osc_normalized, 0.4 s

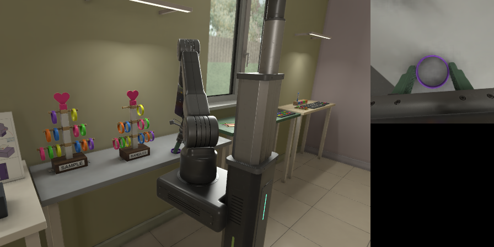R 432 -265 16, 29 23 -93, 62 -79 0, 60. Base. Camera -419 636 522, 63 -73 -27, -75 -66 3

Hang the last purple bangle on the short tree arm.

[0.005, 0.041, 0.151, -0.032, 0.024, 0.013, -0.01, 0.000, 0.000, 0.000]
